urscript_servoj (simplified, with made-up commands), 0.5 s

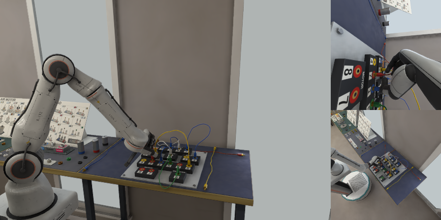R joints 49 19 127 -64 -59 -1, 570 -305 924, 63 -40 -67, 64 76 14, 8, tips 24 45 155, 25 88 157, 9 62 104, -14 57 93, -30 55 82. Torso joints 500. Base. Camera -541 -717 1477, 92 28 -26, 29 -96 -2
servoj([0.8539, 0.3279, 2.2095, -1.1150, -1.0231, -0.0091])
rq_move(239)
set_thumb([0.024, 0.045, 0.155])
set_index([0.025, 0.088, 0.157])
set_middle([0.009, 0.062, 0.104])
set_ring([-0.014, 0.057, 0.093])
set_little([-0.030, 0.055, 0.082])
set_torso([0.500])
set_base([0.000, 0.000, 0.0000])

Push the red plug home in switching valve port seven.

servoj([0.8502, 0.3253, 2.2136, -1.1100, -1.0220, -0.0134])
rq_move(254)
set_thumb([0.024, 0.051, 0.155])
set_index([0.026, 0.083, 0.157])
set_middle([0.009, 0.062, 0.106])
set_ring([-0.014, 0.057, 0.094])
set_little([-0.030, 0.055, 0.085])
set_base([0.000, 0.000, -0.0002])
